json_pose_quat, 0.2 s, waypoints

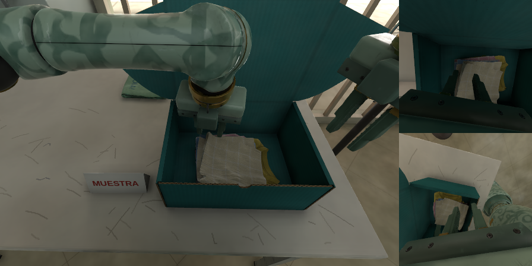R 393 -220 202, -3 8 -100, -91 -41 0, 28. L 482 -23 108, 20 -3 -98, -19 -98 -1, 33. Base. Head 0 50. Camera 214 0 415, 64 0 -77, 0 -100 0
{"right": {"position": [0.393, -0.220, 0.202], "rotation": [0.025, -0.840, 0.541, 0.035], "gripper": 0.028}, "left": {"position": [0.482, -0.023, 0.108], "rotation": [0.006, 0.990, -0.096, 0.104], "gripper": 0.033}, "base": [0.000, 0.000, 0.000], "head": [0.000, 0.872]}

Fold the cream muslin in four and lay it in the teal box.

{"right": {"rotation": [0.026, -0.838, 0.544, 0.035]}, "left": {"position": [0.482, -0.025, 0.089]}, "head": [0.001, 0.869]}
